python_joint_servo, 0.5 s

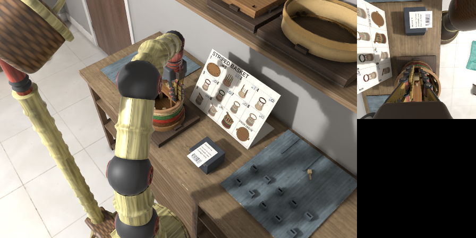R joints -34 11 25 82 0 62 130, 522 333 256, 0 -1 -100, -100 10 0, 13. Torso joints 205. Base. Camera -114 -358 1223, 44 47 -77, 71 -71 -3
arm.servo_j([-0.596, 0.185, 0.436, 1.437, -0.004, 1.084, 2.266])
arm.gripper.move(0.013)
torso.move(0.205)
base.move(0.000, 0.000, 0.000)

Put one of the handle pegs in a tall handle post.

arm.servo_j([-0.596, 0.184, 0.436, 1.438, -0.004, 1.086, 2.266])
arm.gripper.move(0.028)
